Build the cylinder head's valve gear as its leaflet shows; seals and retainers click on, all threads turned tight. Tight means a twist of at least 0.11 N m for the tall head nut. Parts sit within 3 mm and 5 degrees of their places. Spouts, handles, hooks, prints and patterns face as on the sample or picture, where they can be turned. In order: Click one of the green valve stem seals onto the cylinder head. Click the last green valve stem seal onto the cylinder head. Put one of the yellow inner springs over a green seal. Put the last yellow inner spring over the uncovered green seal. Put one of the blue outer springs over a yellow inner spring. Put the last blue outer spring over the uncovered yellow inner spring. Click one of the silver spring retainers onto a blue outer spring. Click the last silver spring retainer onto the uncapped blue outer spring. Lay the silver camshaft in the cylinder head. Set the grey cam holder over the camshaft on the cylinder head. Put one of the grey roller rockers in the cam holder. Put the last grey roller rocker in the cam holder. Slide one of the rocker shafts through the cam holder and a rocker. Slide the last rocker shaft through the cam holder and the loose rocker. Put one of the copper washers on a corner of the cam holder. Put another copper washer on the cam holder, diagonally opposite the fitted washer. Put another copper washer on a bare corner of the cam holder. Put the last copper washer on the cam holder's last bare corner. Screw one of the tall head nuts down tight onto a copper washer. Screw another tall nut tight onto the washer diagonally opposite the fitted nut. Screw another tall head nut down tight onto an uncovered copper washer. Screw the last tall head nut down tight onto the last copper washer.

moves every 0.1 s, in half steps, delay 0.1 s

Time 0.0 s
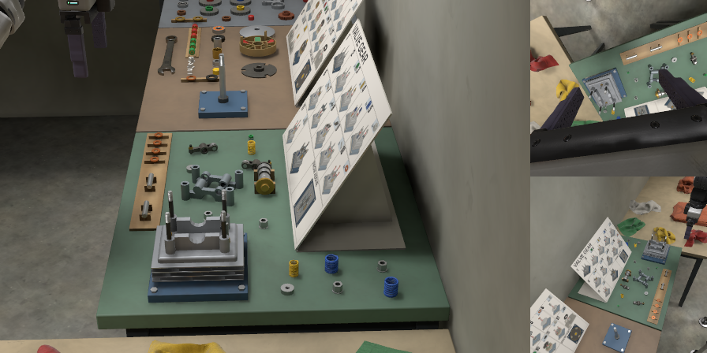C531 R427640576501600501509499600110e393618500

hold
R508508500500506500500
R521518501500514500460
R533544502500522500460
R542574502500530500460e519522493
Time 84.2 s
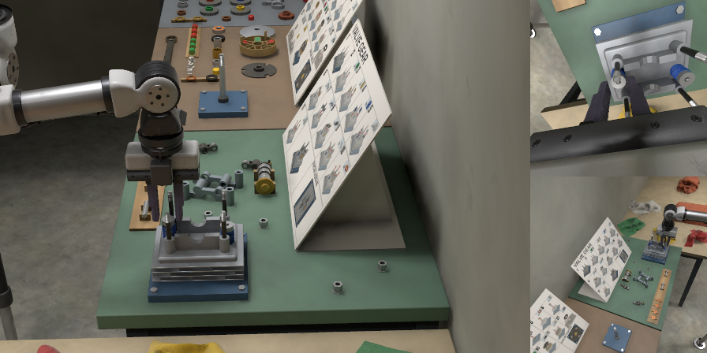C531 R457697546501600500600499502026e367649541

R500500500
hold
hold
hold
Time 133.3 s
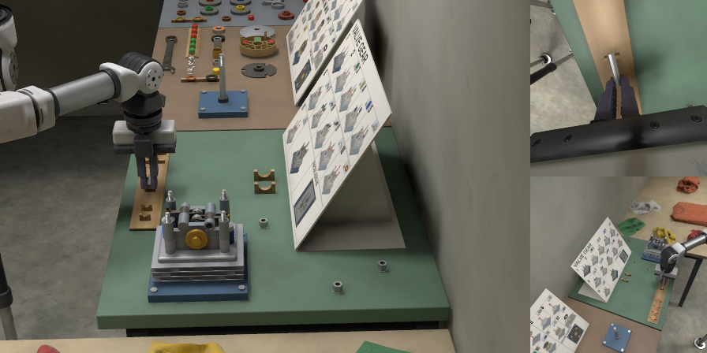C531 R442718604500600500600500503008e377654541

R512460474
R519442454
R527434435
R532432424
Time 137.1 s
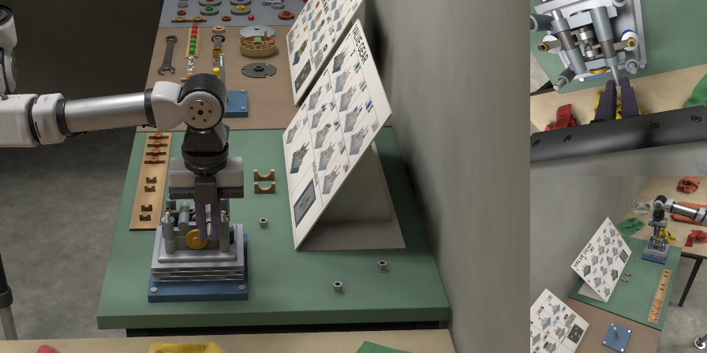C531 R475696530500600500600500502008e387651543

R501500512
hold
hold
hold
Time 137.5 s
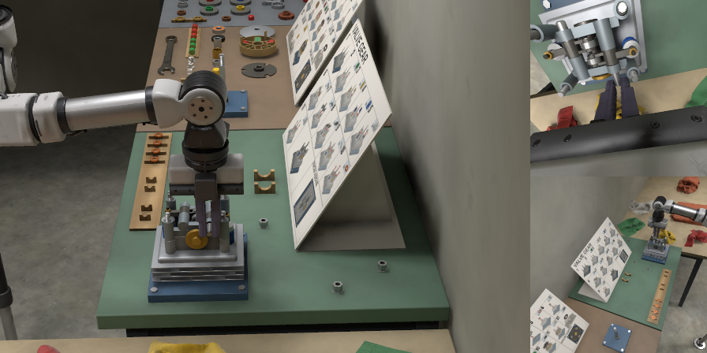C531 R475696533500600500600500502008e386651543

R500500500500500500510
R500500500500500500505
hold
hold
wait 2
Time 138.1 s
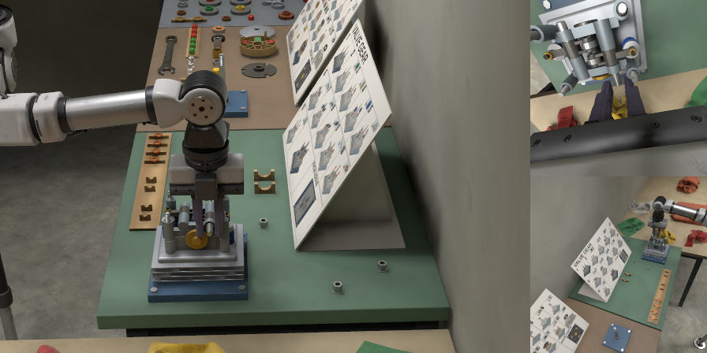C531 R475696533500600500600500502018e386651543

hold
hold
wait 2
R500500494
R501500481
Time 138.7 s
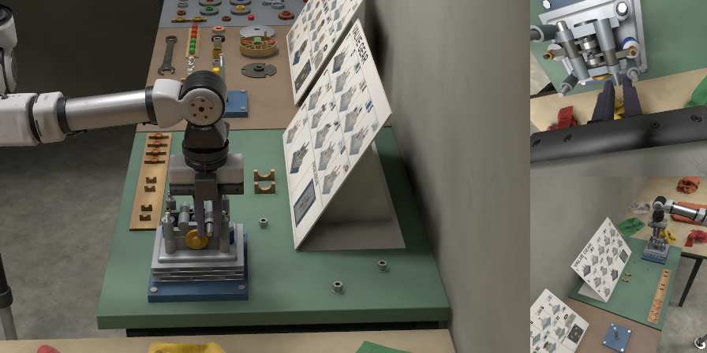C531 R475696533500600500600500502013e386651543

R502502477
hold
R501500496
hold
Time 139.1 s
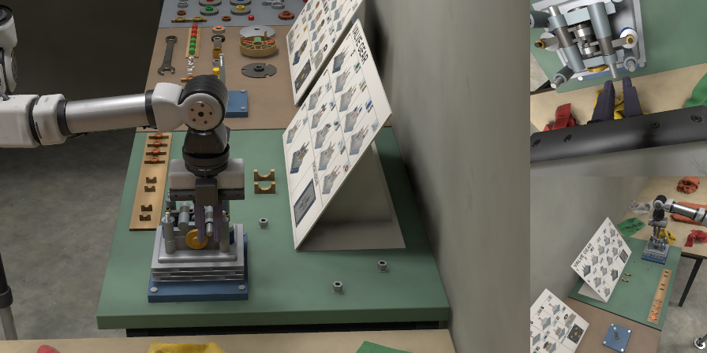C531 R475696530500600500600500502013e387651544

R500500498500500500494
hold
hold
hold
hold
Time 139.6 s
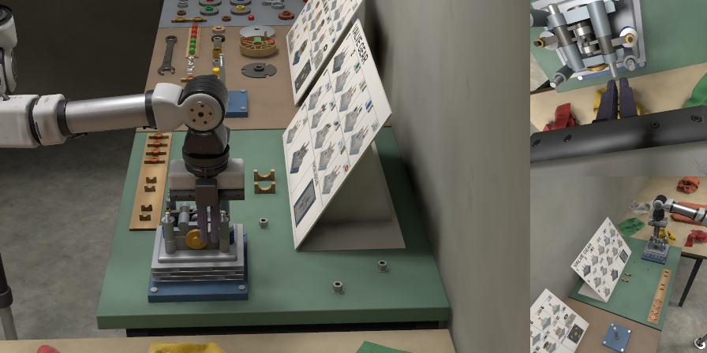C531 R475696529500600500600500502005e387651544

hold
R499500504
R499500511
R500500515
R500498516
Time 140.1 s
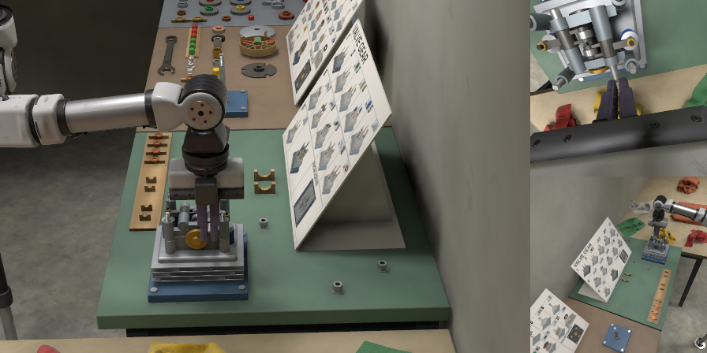C531 R475696531500600500600500502005e387651543

R500498516
R500500516
R500500515
R500500508
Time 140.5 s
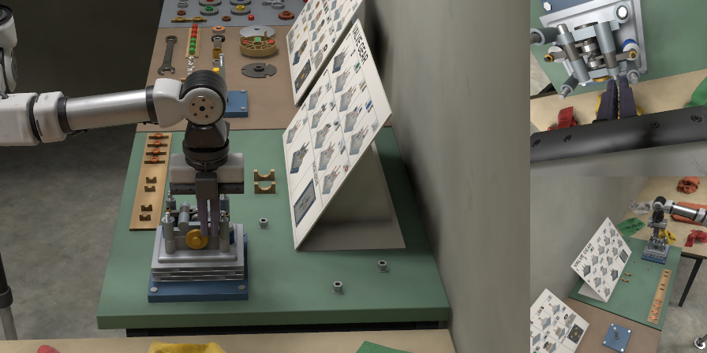C531 R475696534500600500600500502005e386651543

hold
hold
R500502500
R500500494
R501500489
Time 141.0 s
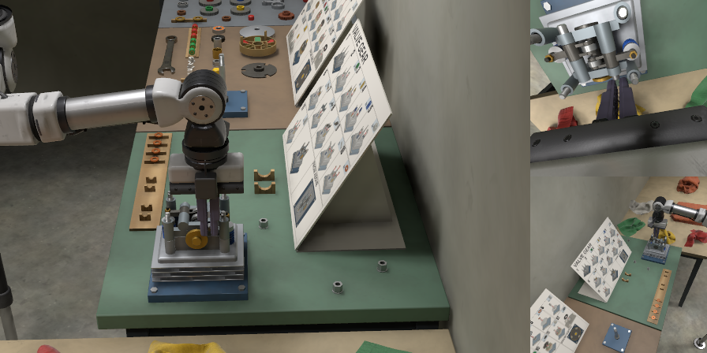C531 R475696534500600500600500502005e386651543

R502494491
R501472496
R500446500500502500500
R495426514500510500500
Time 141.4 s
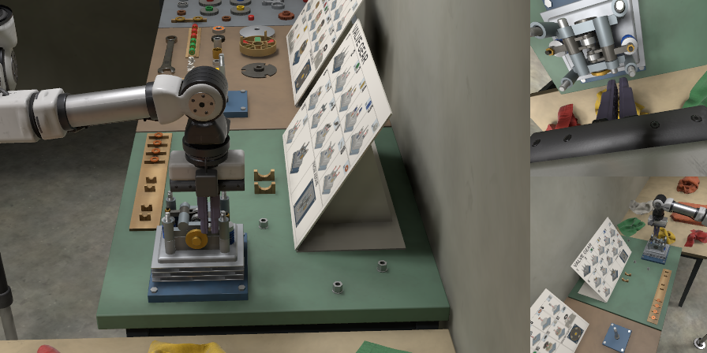C531 R475692532500600500600500502005e387650544

R489422532500518500521
R480444559500528500500
R472478584500536500500
R468502595500540500500
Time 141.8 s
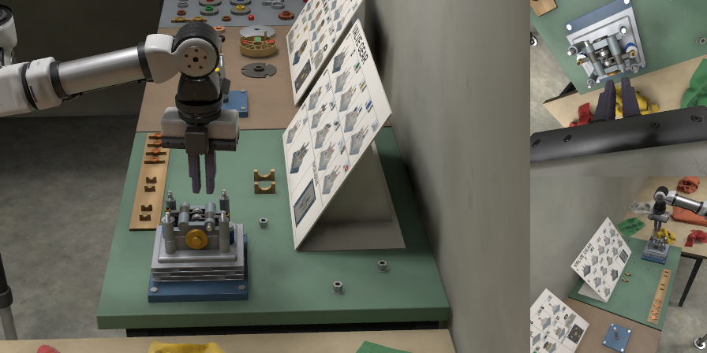C531 R472679541500600500599500486017e386642545

R469514597502540500500
R469520597502538500500
R469524597502538500500
R469528597502540501500
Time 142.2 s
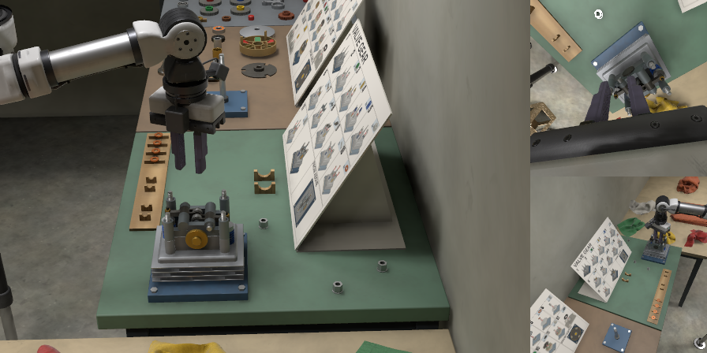C531 R466682561501600500591499459026e379640545

R468530595502540501500
R468532593500538500500
R468532593500538500500
R470534592502540500500
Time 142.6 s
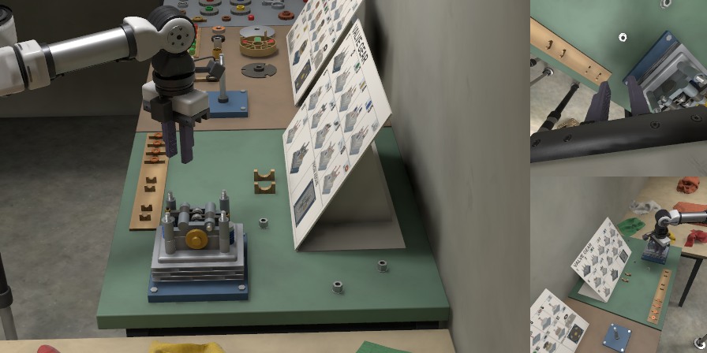C531 R460687578500600500579499438026e376638545

R470534592502540500500e518514498
R469536590502540500500e526520498
R471538590502538501500
R471540588500538502500
